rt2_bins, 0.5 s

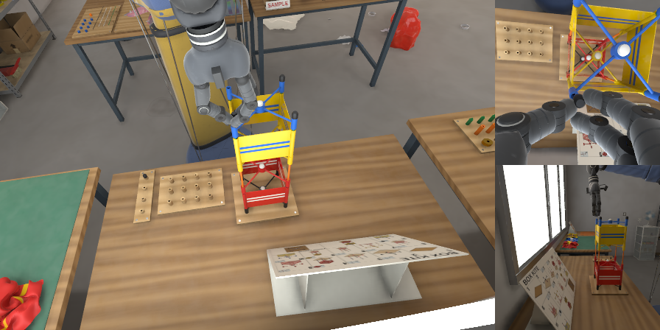R 761 -230 481, -3 13 -99, 42 90 10, 0, tips 0 -12 176, 15 15 178, -15 2 174. Base. Camera 1150 -404 869, -54 27 -80, 53 85 -7

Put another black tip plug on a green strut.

0 128 125 121 130 127 128 255 128 128 128 128 128 128 128 128 128 128 128 128
